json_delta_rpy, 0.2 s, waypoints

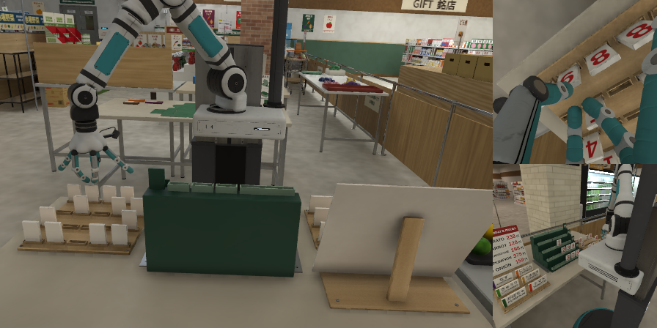R 345 -397 94, 0 1 -100, 100 1 0, 18, tips 0 -17 147, 109 -35 132, 10 14 147, -10 14 147, -111 -36 131. Base. Camera 1388 75 531, -94 1 -34, -1 100 4

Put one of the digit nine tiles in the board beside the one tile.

{"arm": {"position": {"x": -3.9, "y": -9.7, "z": -30.0}, "rotation": {"roll": -0.5, "pitch": -0.1, "yaw": -0.5}, "thumb": {"thumb_x": 0.0, "thumb_y": 0.8, "thumb_z": -0.1}, "index": {"index_x": 3.6, "index_y": -1.1, "index_z": -3.6}, "middle": {"middle_x": 0.0, "middle_y": -0.7, "middle_z": -1.0}, "ring": {"ring_x": 0.7, "ring_y": -0.7, "ring_z": -0.5}, "little": {"little_x": -2.0, "little_y": -0.6, "little_z": -2.0}}, "base": {"forward": 0.7, "left": -0.4, "turn_left": 0.1}}
